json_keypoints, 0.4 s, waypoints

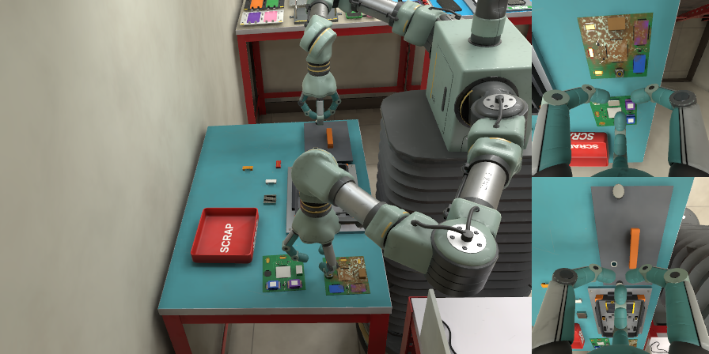R 389 -121 96, 0 0 -100, -87 49 0, 17, tips 0 -16 133, 14 9 133, -14 9 132. L 407 368 53, 1 0 -100, -49 87 0, 33, tips 0 24 133, 21 -12 133, -21 -12 133. Base. Camera 403 1055 825, 10 -78 -62, -99 -6 -9
{"right": {"points": [389.3, -121.1, 215.8, 405.2, -130.3, 95.8, 373.0, -112.1, 95.8], "thumb": [0.0, -16.4, 132.9], "index": [14.1, 8.6, 132.7], "middle": [-14.1, 8.5, 132.4]}, "left": {"points": [406.2, 368.1, 173.2, 394.3, 391.5, 53.1, 420.5, 345.3, 53.3], "thumb": [0.0, 24.4, 132.8], "index": [21.3, -12.4, 133.0], "middle": [-21.2, -12.4, 132.9]}, "base": [0.0, 0.0, 0.000]}

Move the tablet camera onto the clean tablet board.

{"right": {"points": [390.0, -121.3, 215.3, 405.8, -130.3, 95.3, 373.8, -112.2, 95.4], "thumb": [0.0, -16.3, 132.9], "index": [14.8, 8.5, 132.6], "middle": [-14.6, 9.0, 132.0]}, "left": {"points": [399.6, 365.8, 174.3, 386.0, 388.1, 54.2, 413.8, 343.1, 54.4], "thumb": [0.0, 24.0, 133.0], "index": [21.3, -12.4, 133.1], "middle": [-21.2, -12.5, 132.8]}, "base": [0.1, 0.1, 0.000]}
